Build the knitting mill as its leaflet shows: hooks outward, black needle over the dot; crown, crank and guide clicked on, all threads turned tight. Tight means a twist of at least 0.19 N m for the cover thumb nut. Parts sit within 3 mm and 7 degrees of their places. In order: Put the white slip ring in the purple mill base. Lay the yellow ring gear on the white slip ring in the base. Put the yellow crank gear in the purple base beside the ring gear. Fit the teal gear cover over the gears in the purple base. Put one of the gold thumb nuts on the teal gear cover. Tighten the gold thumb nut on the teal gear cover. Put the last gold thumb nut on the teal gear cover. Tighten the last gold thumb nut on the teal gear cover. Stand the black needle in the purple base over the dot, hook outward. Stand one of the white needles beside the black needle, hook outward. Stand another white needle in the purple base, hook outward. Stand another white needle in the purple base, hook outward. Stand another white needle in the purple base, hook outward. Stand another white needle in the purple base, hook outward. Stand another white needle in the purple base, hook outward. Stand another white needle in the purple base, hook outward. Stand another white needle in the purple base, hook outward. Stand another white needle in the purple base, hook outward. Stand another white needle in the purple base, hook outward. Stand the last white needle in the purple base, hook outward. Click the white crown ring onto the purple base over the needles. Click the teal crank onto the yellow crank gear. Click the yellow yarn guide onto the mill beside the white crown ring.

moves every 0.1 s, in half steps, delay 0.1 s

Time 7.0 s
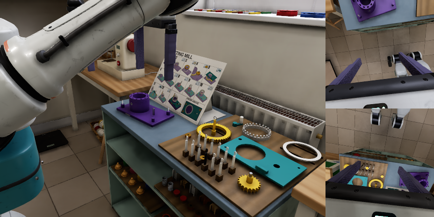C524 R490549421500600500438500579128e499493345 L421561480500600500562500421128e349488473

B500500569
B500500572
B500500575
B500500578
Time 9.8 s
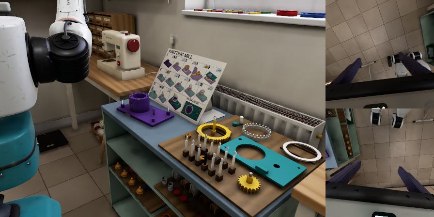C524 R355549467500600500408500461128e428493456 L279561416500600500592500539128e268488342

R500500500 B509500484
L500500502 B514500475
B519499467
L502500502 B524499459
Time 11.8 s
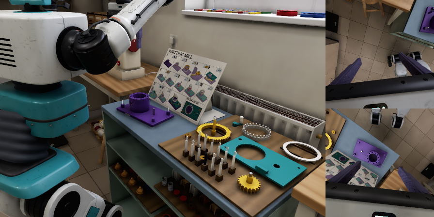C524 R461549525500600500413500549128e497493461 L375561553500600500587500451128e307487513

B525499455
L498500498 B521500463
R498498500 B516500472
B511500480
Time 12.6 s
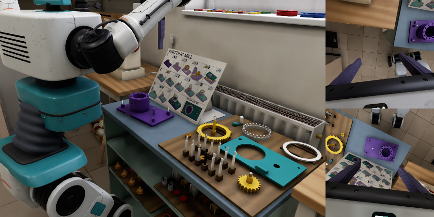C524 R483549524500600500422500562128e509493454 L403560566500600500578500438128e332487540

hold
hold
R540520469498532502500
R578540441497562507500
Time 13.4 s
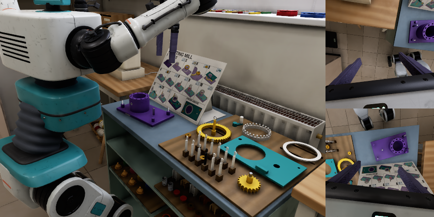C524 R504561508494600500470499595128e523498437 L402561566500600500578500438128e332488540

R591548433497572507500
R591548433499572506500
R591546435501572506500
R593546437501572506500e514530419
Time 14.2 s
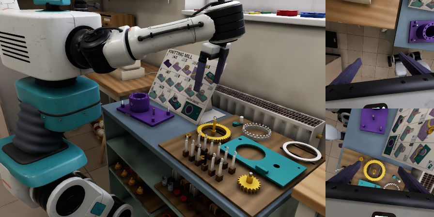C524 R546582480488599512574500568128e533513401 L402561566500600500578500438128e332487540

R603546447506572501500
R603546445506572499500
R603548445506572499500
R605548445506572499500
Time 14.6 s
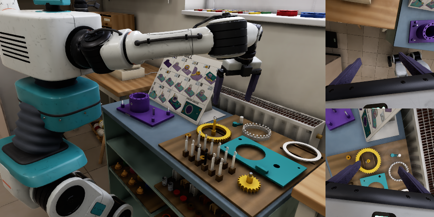C524 R569592467497598522598499518128e533520389 L402561566500600500578500438128e332488540

R607546445506572499500
R607546445508574499500
R607546445508574497500
R606546443505572493500
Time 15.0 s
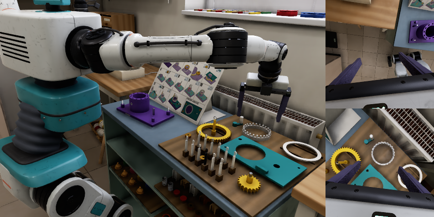C524 R592603454510596525592501461128e532525386 L402561566500600500578500438128e332488540

R606546443503572493500
R605544445505570493500
R595540451505564493500
R584536454503558493500
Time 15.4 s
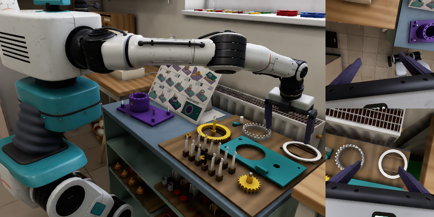C524 R615613441525595518559500419128e534529392 L402561566500600500578500438128e332488540

R565528465501546494500
R534514487501522496500
R510502500
R503498504500500498500
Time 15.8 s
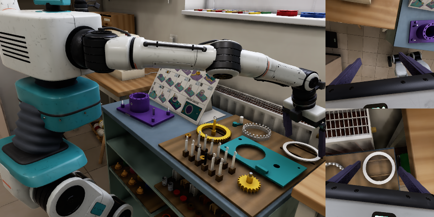C524 R626618434532594512535500406128e536535403 L402561566500600500578500438128e332488540

R501500504
hold
R500510502
R500532502
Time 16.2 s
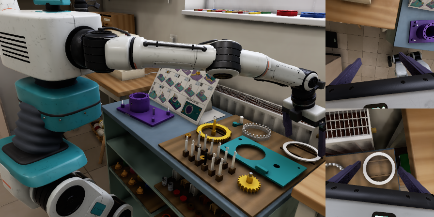C524 R627618435532594512535500406128e536535403 L402561566500600500578500438128e332488540

R498542502
R498530500
R500510500
hold
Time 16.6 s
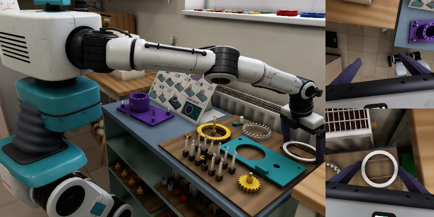C524 R626625435532594512535500406128e536539406 L402561566500600500578500438128e332488540

hold
R500500500500500500494
hold
hold
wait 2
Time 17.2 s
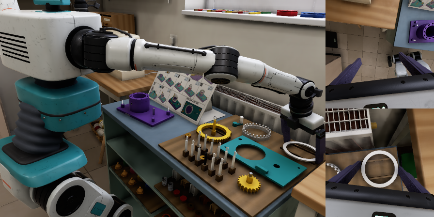C524 R626625435532594512535500406122e536539406 L402561566500600500578500438128e332488540

R500500500500500500494
hold
R500500500500500500494
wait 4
R500482500
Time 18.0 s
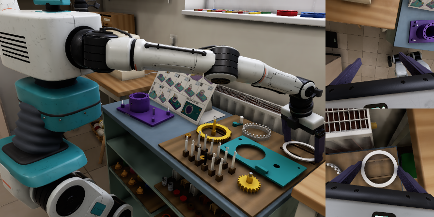C524 R626625435532594512535500406119e536539406 L402561566500600500578500438128e332488540

R496464503
R474464512500498502500
R447474523500496502500
R436478528500494500500
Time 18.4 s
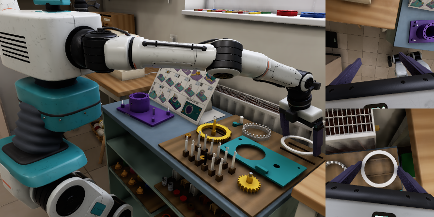C524 R622619437532594512536500407119e536534401 L402561566500600500578500438128e332487540

R422474534500494502500e486482435
R404466545500492502500
R393460551500490502500
R389460554500490502500
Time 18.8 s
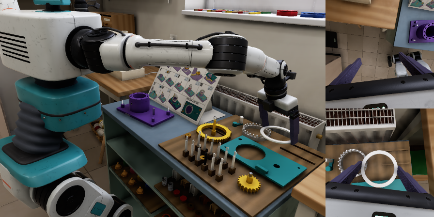C524 R604612446532594514541500409119e532529386 L402561566500600500578500438128e332487540

R387464552500492502500
R387468552498492502500
R385476554499490504500
R383488555501490504500
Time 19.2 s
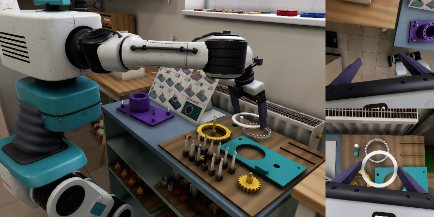C524 R579604458531594516547499412119e530528379 L402560566500600500578500438128e332487540

R383494555500490502500e507488521
R383500553498490502500e512478537
R383500555498490502500e515480546
R383500555500492502500e517486554
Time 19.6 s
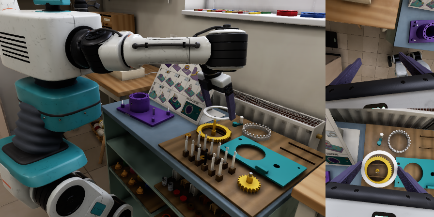C524 R553603470530594518553499415119e531525383 L402561566500600500578500438128e332487540

R383502555500492502500e516482574
R386504558500490502500e514478587
R389504566500490502500e510476602
R394504573500490502500
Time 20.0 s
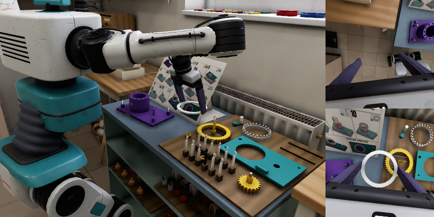C524 R528603483528594520558500419119e535521399 L402561566500600500578500438128e332488540

R399504579500490502500
R401504580500490502500
R402504582500490500500e471494624
R400504583502490500500e456492622
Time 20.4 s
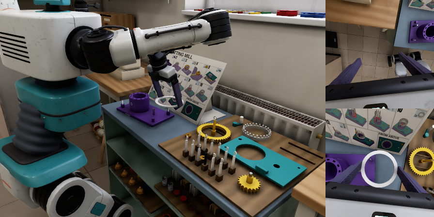C524 R505604501526594521564499423119e533518426 L402560566500600500578500438128e332487540

R400504583502490502500
R401504580502490502500
R405506578500492502500
R412512571502492500500
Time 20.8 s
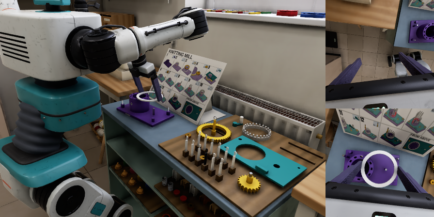C524 R483605519525594523569499428119e522518453 L402561566500600500578500438128e332487540

R437512550502494500500e452508554
R473504522
hold
hold
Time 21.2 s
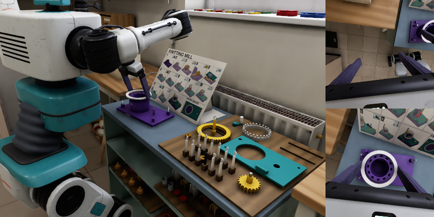C524 R472607527524594524571500430119e511521466 L402561566500600500578500438128e332488540

hold
hold
hold
R500518502501498496500
R501532504500498490500
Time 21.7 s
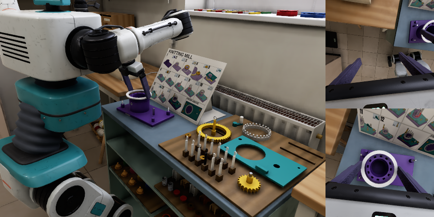C524 R472607527524594524571500430119e512521466 L402561566500600500578500438128e332488540

R501526504501500492500
R500510502
R502506498
R502508498
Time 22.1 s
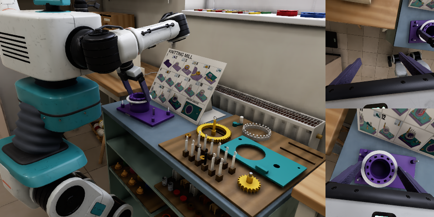C524 R472612528528593525572497430119e509523468 L402561566500600500578500438128e332488540

R500506500
hold
hold
hold
R500494500
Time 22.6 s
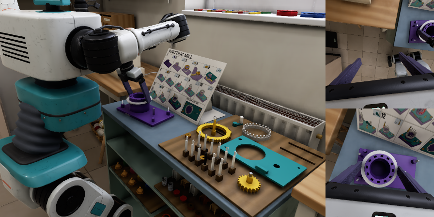C524 R473613528528593525572497430119e509524468 L402561566500600500578500438128e332488540

R500488500
R500492502496500503500
R502498502495500505500
R502502502
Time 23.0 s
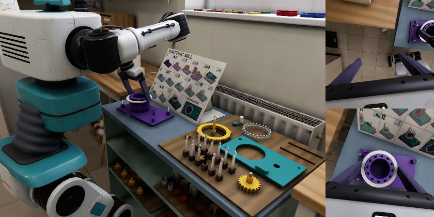C524 R472611528528593524572497430119e509523468 L402560566500600500578500438128e332488540

R500504500
R498508500
R500508500
R500506500
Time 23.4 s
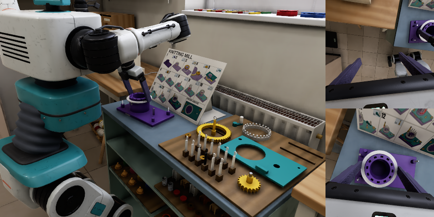C524 R473612528526594523572497430119e510524468 L402560566500600500578500438128e332488540

hold
hold
R500498500
R500494500
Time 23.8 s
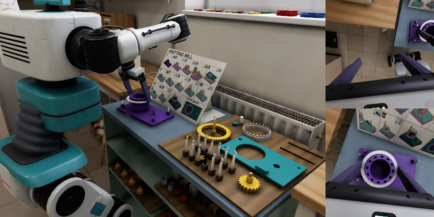C524 R473612528526594523572497430119e510524468 L402561566500600500578500438128e332488540

R500492500
R502496500
R502502500
R500506500
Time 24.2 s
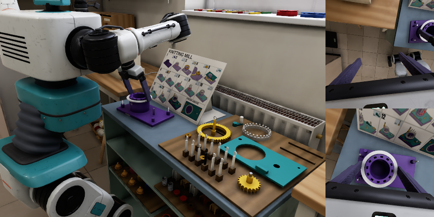C524 R473611528526594523572497430119e510523468 L402561566500600500578500438128e332488540

R500506500
R500506500
hold
R500504500
hold
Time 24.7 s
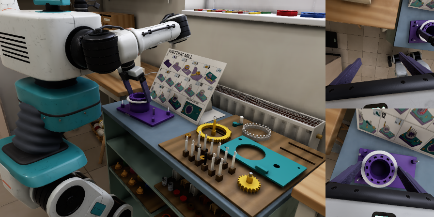C524 R473612528526594523572497431119e510524468 L402560566500600500578500438128e332488540

hold
R500524500
R500546500
R500560500500502500504
R503550504
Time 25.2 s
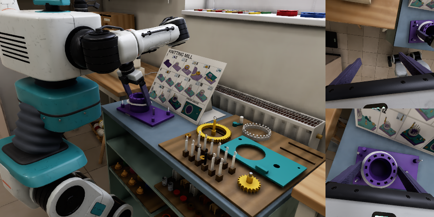C524 R473619528527594522572496430119e509526469 L402561566500600500578500438128e332488540

R501532504500500500504
R501516504
hold
hold
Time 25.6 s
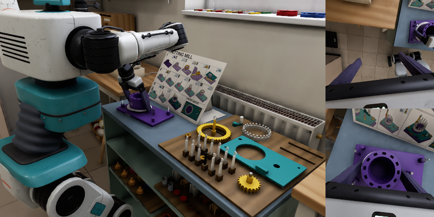C524 R473624528527594523571496430119e508531470 L402560566500600500578500438128e332488540

R502504502
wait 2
R500504502503500504500
R500504500505500505510
Re505496495
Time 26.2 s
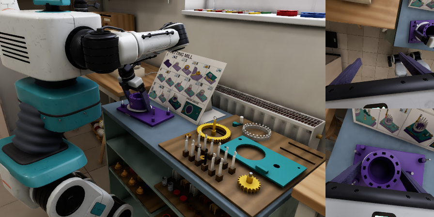C524 R473624528526593524571498430119e509531469 L402560566500600500578500438128e332488540

R500502500500500502500
hold
R500502500
hold
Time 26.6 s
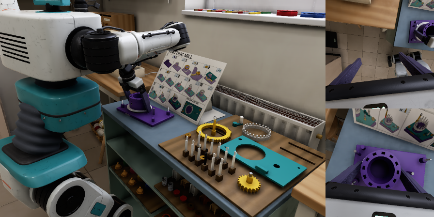C524 R473624528525593526571500430119e510530468 L402560566500600500578500438128e332488540

R500502500
hold
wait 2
R500462500
R500424500
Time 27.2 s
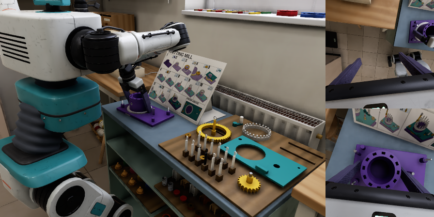C524 R473625528525594525571500430128e510531468 L402560566500600500578500438128e332488540

R500410500
R507418493498502500500
R540452459497518505500e536466458
R575486421495532509500e560482430
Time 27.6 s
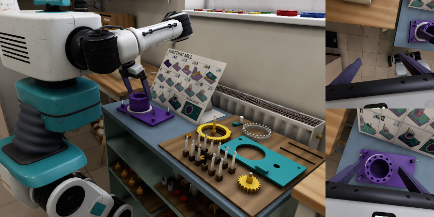C524 R473607527525594525571500430128e512521465 L402561566500600500578500438128e332488540

R590502405493538509500e569496412
R592504403491540509500e562498405
R590506403491542509500
R590510405494540511500
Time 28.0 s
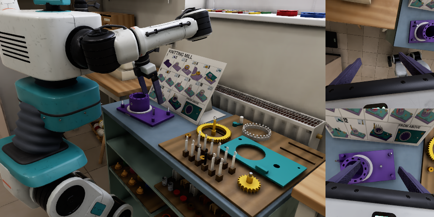C524 R491605508523596515550501413128e526518447 L402561566500600500578500438128e332488540

R590516405496540511500
R588522405496540511500
R587522407496540511500e518512384
R589522409496540511500
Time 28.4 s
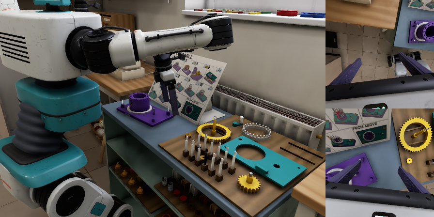C524 R511608487517598505520502402128e535522420 L402560566500600500578500438128e332488540

R592520417498538510500
R596522428498538510500
R605522449500540510500
R617522470502540510500
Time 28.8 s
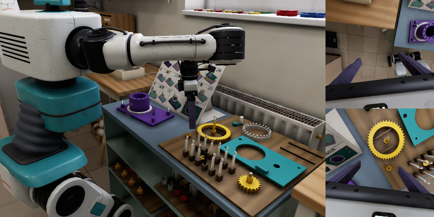C524 R531613469509600500490501400128e535526397 L402560566500600500578500438128e332488540

R620520479502538510500e500504498
R613518482502536510500
R571510491503522504500
hold
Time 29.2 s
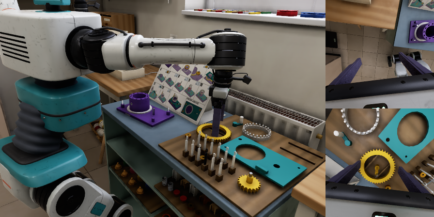C524 R557617463500600500461500408128e535528394 L402560566500600500578500438128e332488540

R502498502500500498500
hold
hold
hold
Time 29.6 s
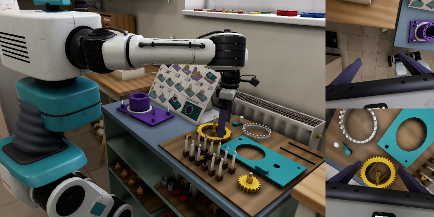C524 R560618462499600500458500409128e535529395 L402561566500600500578500438128e332488540

hold
R498500502
hold
hold
hold
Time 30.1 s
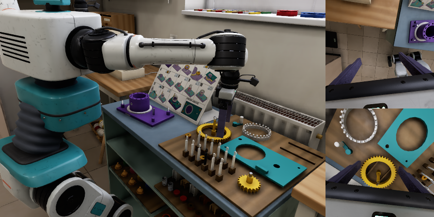C524 R560618462500600500459500409128e535529395 L402561566500600500578500438128e332488540

R498526500
R498546502
R500538500
R500516500
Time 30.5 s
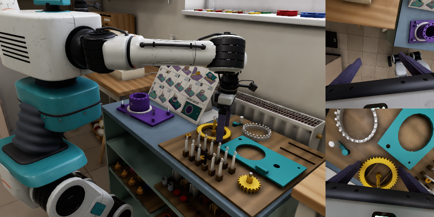C524 R560624463500600500459500409128e535530396 L402561566500600500578500438128e332488540

hold
hold
R500500500500500500494
hold
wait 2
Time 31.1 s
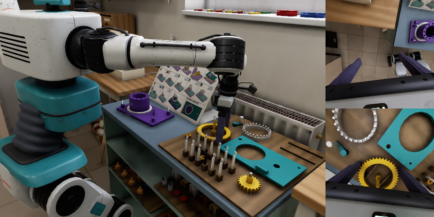C524 R560625463500600500459500409128e535531397 L402561566500600500578500438128e332488540

R500500500500500500494
hold
R500500500500500500494
hold
R500500500500500500494
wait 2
R500458500
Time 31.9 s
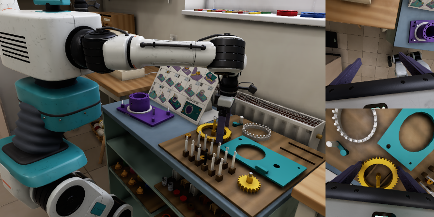C524 R560625463500600500459500409118e535531397 L402561566500600500578500438128e332488540

R500414500
R500398500
R492408503
R453442522498498500500e498476502
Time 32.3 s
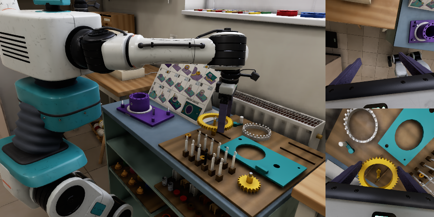C524 R560610463500600500459500409118e534527393 L402560566500600500578500438128e332488540

R413480540500496500500e503484518
R394498549500494500500e505490530
R395500551500494502500e505488544
R402500562500494502500
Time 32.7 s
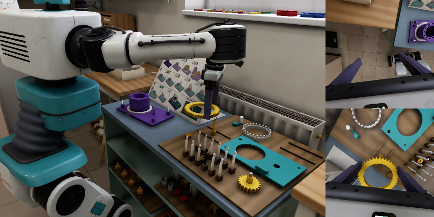C524 R544603470501600500461500408118e535524396 L402560566500600500578500438128e332487540

R410500573500494502500
R411504579500494502500
R411504581500494502500
R413504578500494502500
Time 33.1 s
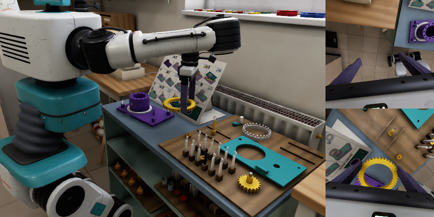C524 R523603486500600500465500406118e536521413 L402560566500600500578500438128e332488540

R415504578502494500500e479494598
R413504578502494500500e472492595
R413502578502492502500e464494595
R413502578e456500594
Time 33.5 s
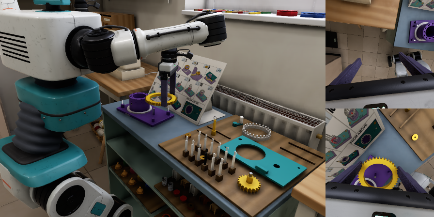C524 R504604503500600499469500405118e531520436 L402560566500600500578500438128e332487540

R415504578502494500500e450510593
R422508571502494500500e448514583
R434512559502496500500e453512564
R461510534e471510537
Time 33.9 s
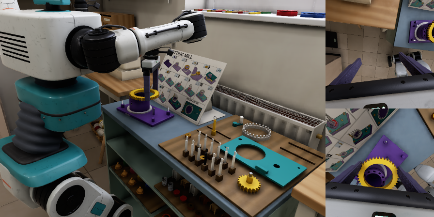C524 R485605520500600499474499403118e520521456 L402560566500600500578500438128e332487540

R488502512502498502500e493500507
Re502498498
hold
hold
